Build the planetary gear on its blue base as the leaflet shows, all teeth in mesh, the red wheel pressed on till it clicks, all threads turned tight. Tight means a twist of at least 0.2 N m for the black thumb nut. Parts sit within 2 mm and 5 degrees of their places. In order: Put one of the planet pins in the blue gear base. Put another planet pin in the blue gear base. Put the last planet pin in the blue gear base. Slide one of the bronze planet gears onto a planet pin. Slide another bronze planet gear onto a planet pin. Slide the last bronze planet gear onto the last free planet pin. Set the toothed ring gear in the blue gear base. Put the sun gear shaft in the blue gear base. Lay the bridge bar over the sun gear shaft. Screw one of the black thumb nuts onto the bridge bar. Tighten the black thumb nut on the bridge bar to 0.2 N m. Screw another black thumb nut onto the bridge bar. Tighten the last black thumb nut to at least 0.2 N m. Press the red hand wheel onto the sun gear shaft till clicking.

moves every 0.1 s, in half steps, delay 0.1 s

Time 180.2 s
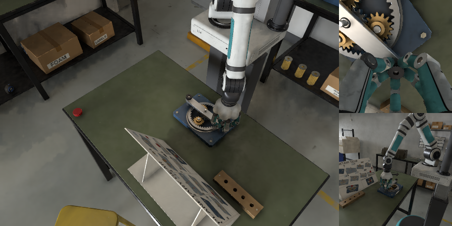C554 R549728400500600500541500409021t500483646i518495645m512515646r489515646l483495645e552575450

R501496502500604500500
R501496502500606500500
R501496502500606500500
R501496502498604501500
R500496500498604501500
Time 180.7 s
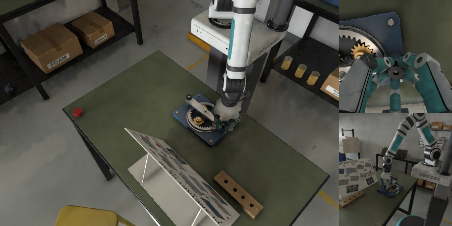C554 R549728400500600500456500410021t500483646i518495645m512515646r489515646l483495645e552576450

R498496501499604498500
R498496501499606498500t500530478i462509468m474469466r526470467
R498496501500606500500
R499496503500604500500
R499496503500604500500
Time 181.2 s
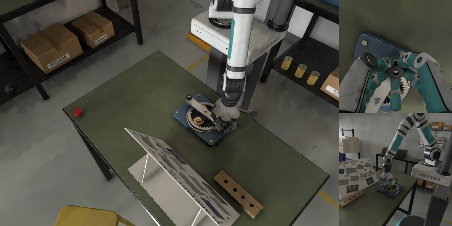C554 R549728400500600500401500486021t500483646i518494645m512515646r489515646l483495645e552576450

R499496503500604500500
R499496503500604500500
R499496503500606500500
R499496503500606500500
R497496503500606500500
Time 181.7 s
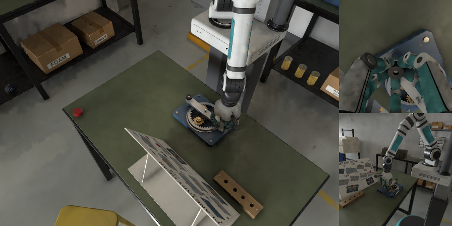C554 R550728400500600500433500575021t500483646i518494645m512515646r489515646l483495645e552575450

R497496503500602500500t500526482i466509474m477472473r523473474l532510475
R499496503500572500500t500512493i484504491m489487491r511487491l515505491
R499496504500534500500t500499500i500500501m499500500r500499500l501500500
R499496504500510500500i501500500m500501500r500501500l500499500
R499498503500504500500r500500499l500500499
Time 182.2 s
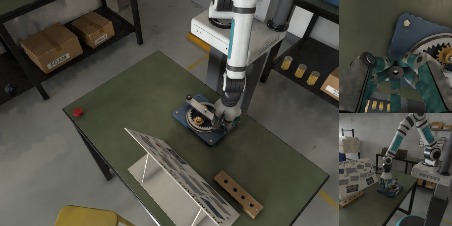C554 R549727400500600500490500600024t500480647i519494647m513516646r488516647l481494646e552575450

R499498503500504500500t500501499i500500499m500500499r500500499l500500499
Rt500499499i501500499m501501499r499501499l499500499
R499498504500468500500t500497499i504499499m502503499r498503499l497499499
R499498504500426500500t500497499m502503500
R499498503500402500500i502499500m501502500r499502500
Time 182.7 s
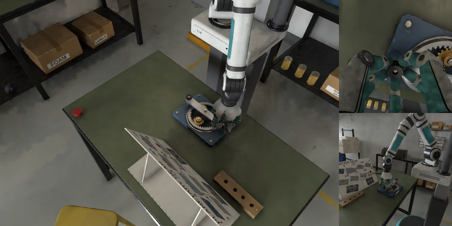C554 R549727400500600500476500597029t500478646i521493645m514518645r486519645l479494645e552575450

R501498502500394500500i500500501m500501501r500500501
R501498502500394500500t500499501i500500501r500500501l499499501
R501498502500394500500t500499501m500501501
R499498503498394501500i501500500
R499498503498394501500
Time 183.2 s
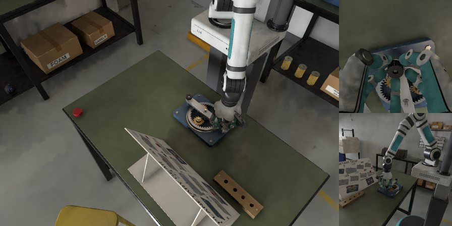C554 R549727400500600500406500534033t500476647i523492646m515520647r486520646l477492646e552575450

R501498502500396500500
R501498502500396500500
R501498502500394500500
R499498504500394500500
R499498504500394500500
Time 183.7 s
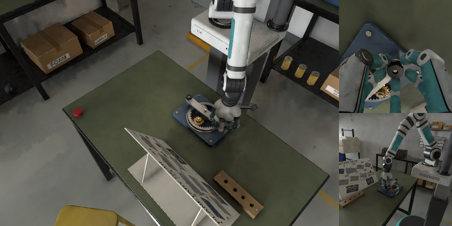C554 R549727400500600500420500440033t500475647i524492646m515520647r486520646l477492646e552575450

R499498503500394500500
R501498502500396500500
R501498502500396500500
R501498502500394500500
R499498503500394500500
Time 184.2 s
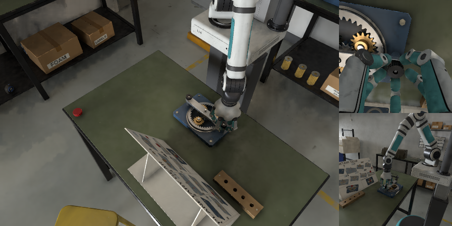C554 R549727400500600500505500400033t500475647i524492646m515520647r486520646l477492646e552575450

R499498503500394500500
R499498503498394501500
R501498502498394501500
R501498504500394500500
R501498504500396500500
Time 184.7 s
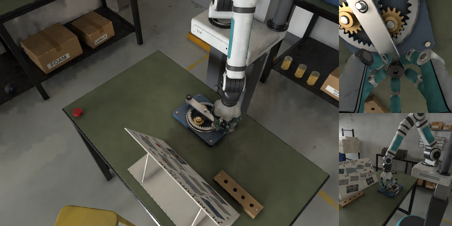C554 R549727400500600500586500450033t500475647i524492646m515520647r486520646l477492646e552575450

R499498503500396500500
R499498503498394501500
R499498503498394501500
R501498502500394500500
R501498502500394500500t500504500i498501500m498497500r502498500l502501500
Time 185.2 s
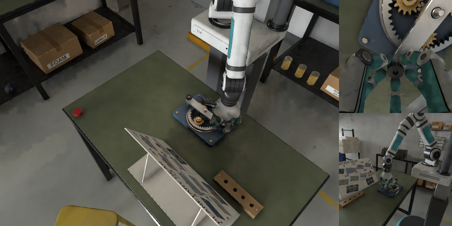C554 R549727400500600500590500544033t500475647i524492646m515520647r486520646l477492646e552575450

R501500502500394500500t500505500i496501500m497496500r503496500l504501500
R499498503498414501500t500505500m497496500
R499498504498456501500t500505500i496501500m497496500r503496500l504501500
Rt500500499i496501501m500500499r501500500l504502501
Rt500500499i496501500m500500499r501500499l500501500
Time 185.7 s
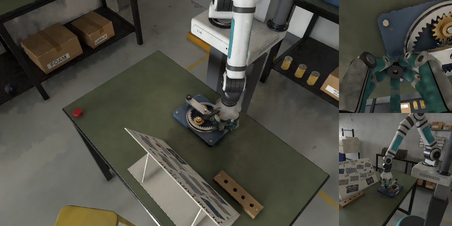C554 R549727400500600500541500591025t500480647i520494647m512517647r487517647l481493647e552575450

Rt500507497i494502497m495493496r505494496l506502496
Rt500519490i479507486m485479486r515480485l522507485
Rt500525486i471510478m481473479r520473478l531510478
Ri472509479
Rm481475479l529509480
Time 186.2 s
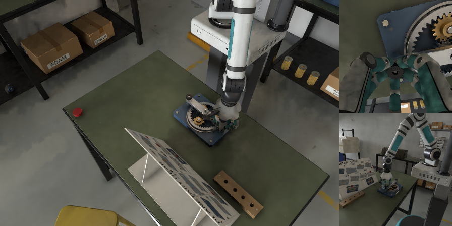C554 R549728400500600500541500591021t500482646i517495646m511515646r488515646l482494645e552575450

Rt500526483i469509476m479472475r521473476l531510476
R499498504t500529481i466510472m477470471r523471472l534512472
Rt500531477i463511467m476467466r525468467l537513467
R499498504500504500500r526469467
R501498504500540500500t500531478i463510468l537513468
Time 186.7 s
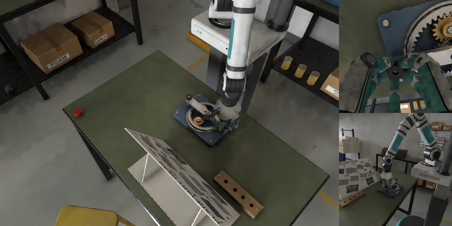C554 R549728400500600500541500591020t500482646i517496645m511515646r488514646l483494645e552575450

R501498504500580500500
R499498504500600500500
R499498504500606500500
R499498504500606500500
R501498504499604498500
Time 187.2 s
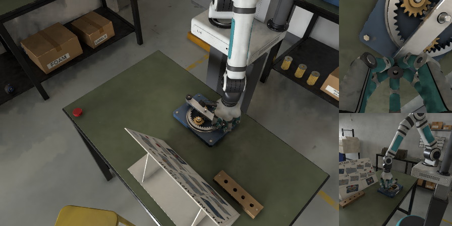C554 R549728400500600500593500535020t500482646i517496645m511515646r488514646l483494645e552575450

R501498504499604498500
R499498504502606499500t500530478i462509467m474468465
R501498504502606499500
R501498504499606498500
R501498504499604498500
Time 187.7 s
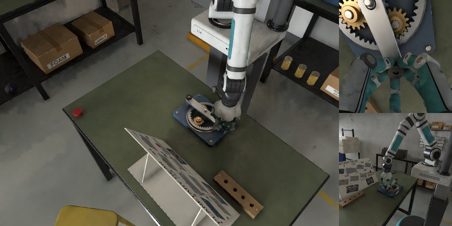C554 R549728400500600500576500435020t500483646i517495645m511515646r488514646l483494645e552575450

R501498504500604500500
R501498504500598500500
R501498504499578498500t500527482i465507472m476469470r525472472l534511473
R501498502499562498500t500529479i462508467m474467465r526469467l536512468
R501498502500554500500
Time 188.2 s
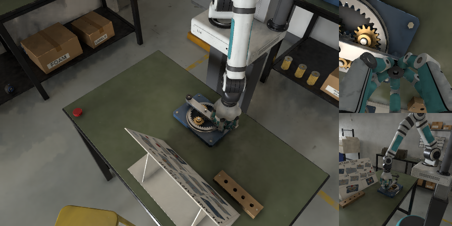C554 R549728400500600500506500400021t500483646i517495645m511515646r488515646l483495645e552576449

R501498502498554501500t500528480i463508469m474468466r525470469l535511470
R501498502498554501500t500523486i469506477m478473475r522475478l529509479
R499498503500554500500t500522487i471505479m479475477r521477480l527508481
R499498503499552498500t500521487
R499498504499552498500t500523486i469506478m478473475r522476478l529509479
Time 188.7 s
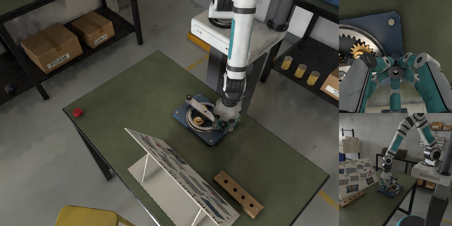C554 R549728400500600500462500408021t500482646i518495645m511515646r489515646l483494645e552576449

R499498504500554500500t500522487i471506480m479475477r521477480l527509481
R501498504500554500500t500522486i471506479r520477480l527508481
R501498504500552500500t500526484i468510475m474474473r520472476l531507477
R499498504500552500500t500528481i466513471m471473468r520468472l536505473
R499498504500554500500t500530478i464516467m468472464r519465468l539503469
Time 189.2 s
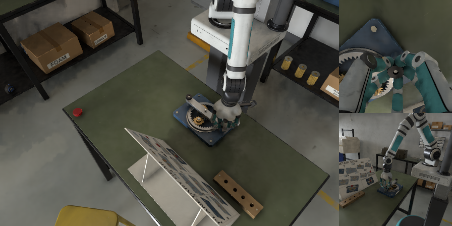C554 R549728400500600500423500437021t500482646i516490645m515511646r494518646l482498645e552575450

R499498503499554498500t500529479i466517469m468474465r517466470l538501470
R499498503499554498500t500529480m467475466r516466471l538500471
R501498504500554500500i466518469r516465471l538499471
R501498504500554500500i467519469m467475466r515466471l538499471
R499498504500554500500t501530478i466519467m466474464r516464469l540499468
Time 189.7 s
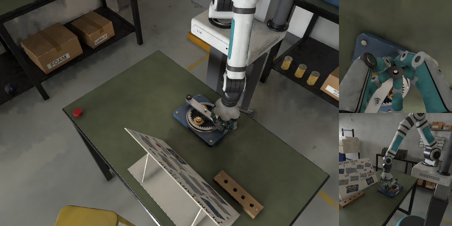C554 R549728400500600500402500482020t500482646i516490645m515511645r493517645l482498645e552576450

R499498504500554500500t501530478i466520467m465474464l540498468
R499498504500548500500t501530478m465475464r516464469
R499498504500534500500
R499498504500524500500t501530479i466521468m464475464r515463469l541496468
R499498503500496500500
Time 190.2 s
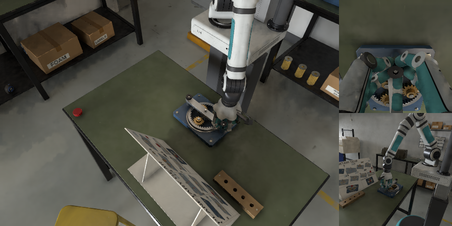C554 R549728400500600500402500521020t500482646i516491645m515511645r493516645l482497645e552576449

Rt501530478i467522467m463476463r514463468l541495467
hold
R501498504
hold
Rt501523486i474516479m474477474r514472480l532499479
R499498504498502501500t500507497i492505496m491494495r504491496l511500496
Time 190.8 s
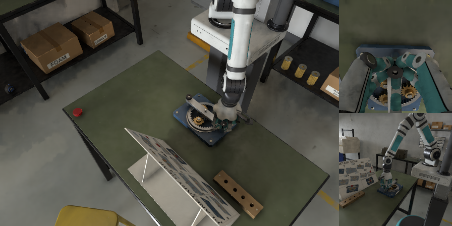C554 R549728400500600501401500517020t500482646i516492645m513512645r490515646l482495646e552576449

Rt500499500i500499500m499500500r500499500l500499500
R501498504m500501500r499500500
R501498504t500500499i500501499r499500499l500499499
Rt500500499i500501499m499501499r499500499l500499499
R501494504
R499480504t500496499i504500499m500504499r497502499l496498499
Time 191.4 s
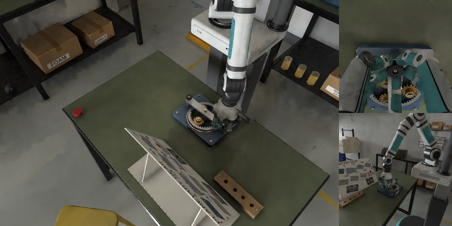C554 R549728400500600500402500517025t500479647i519491646m515514646r489517646l480495646e552575450

R493466505t500492500i509500500m502509500r494506500l492497500
R473460507t500489500i514499500m505513500r492509501l489496501
R449462511t500489500i513498501m506512501r492510501l489496501
R421472517t500493500i508498501m505507501
R403480519
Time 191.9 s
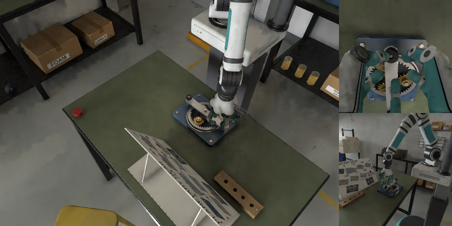C554 R544720401500600500402500518048t500468646i531490646m519526646r482525646l470491646e550571456

R395488520m501501500
R393492522
R393496522
R393498522
R393498522
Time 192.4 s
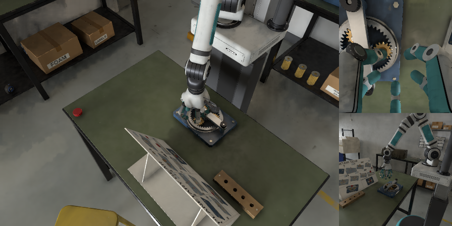C554 R516717406501600500402501518056t500464646i534489646m521529646r479529646l466489646e538570461

R393498522
R393498522
R393498522
R393498522
R393500522
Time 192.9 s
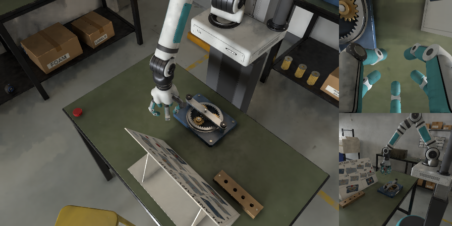C554 R487717412500600500402501518056t500464646i534489646m521529646r479529646l466489646e524574462

R393498522
R393498522
R393498522
R393498522
R396498523
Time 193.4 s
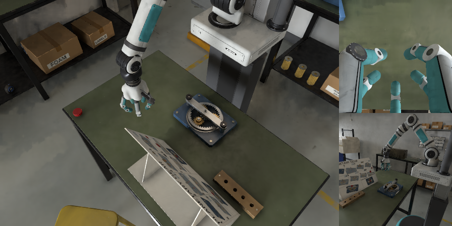C554 R458717417500600500402500517056t500464646i534489646m521529646r479529646l466489646e511580464

R396498523
R393498522
R393498522
R395500521
R395500521
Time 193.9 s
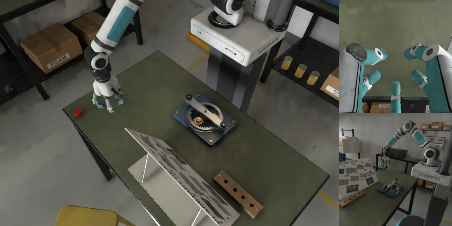C554 R429717423500600500402500517056t500464646i534489646m521529646r479529646l466489646e497591466

R395504521
R395508521
R397518521
R401526520
R417540516
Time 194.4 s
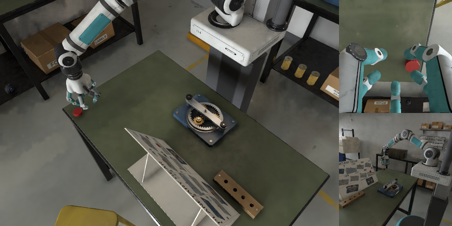C554 R400719428501600500402501518056t500464646i534489646m521529646r479529646l466489646e482610468

R437548513
R467546507
R487532505
R498514501
hold
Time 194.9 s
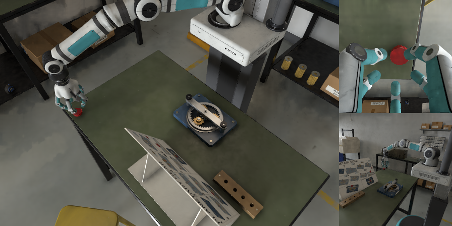C554 R386731431500600500402501518056t500464646i534489646m521529646r479529646l466489646e474632469

hold
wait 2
R503498501
R504498501
R504496499
R504496499
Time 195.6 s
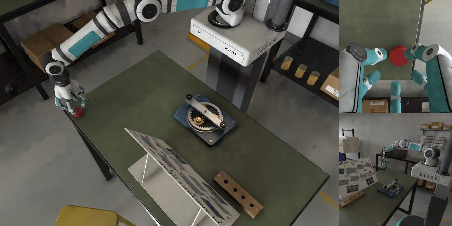C554 R386731431500600500402500518056t500464646i534489646m521529646r479529646l466489646e474633469

hold
hold
R503500501
R501506497
R499512492
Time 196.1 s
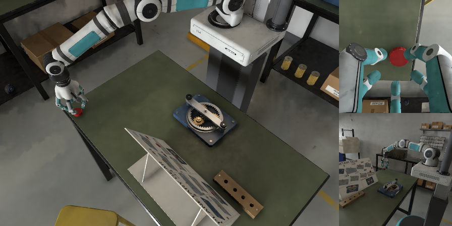C554 R386731431500600500402500518056t500464646i534489646m521529646r479529646l466489646e474632468

R499518492
R500522494
R501526497
R502526499
R503522501
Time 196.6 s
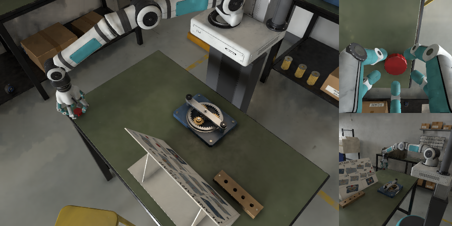C554 R385738429500600500402500518056t500464646i534489646m521529646r479529646l466489646e474640467

R503516501t500501500i499500500m499499500r501499500l501500500
R501508502t500505500i495502500m497496500r503496500l504501500
R501502502t500508500i492503500m495493500r505493500l508502500
R503500503t500510500i490503500m494492500r506492500l510503500
Rt500503500i498501500m498498500r502498500l503501500
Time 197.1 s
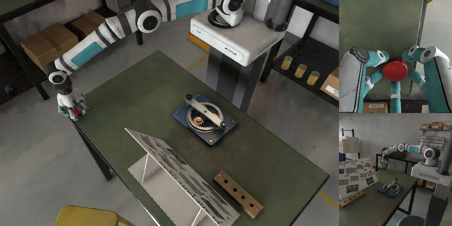C554 R385741429500600500402500518044t500471646i529491647m518525647r482525647l471490646e474644467

Rt500508497i488504495m493490495r507490495l512504495
Rt500519490i473509484m483477484r516477484l526508485
Rt500529481i462512471m476467471r524467471l537512472
Rt500529481i462512471m477468471r524468471l537512472
hold
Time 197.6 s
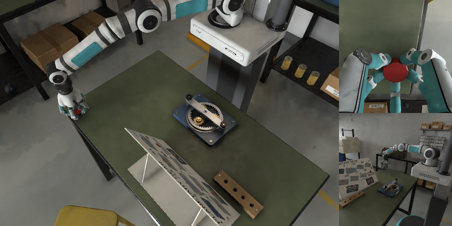C554 R385741429500600500402500518035t500475645i524493645m515521645r485520645l476492645e474643467

Rl536512473
R503496501
R503484501
R504468501
R513442500
R525426500
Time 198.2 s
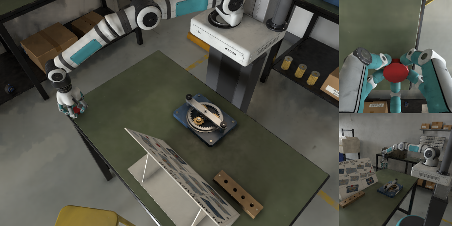C554 R386737429500600500402500518035t500475645i524493645m515521645r485521645l476492645e474640467

R546420499
R567428498
R585440494
R595456494501500497500
R602470496
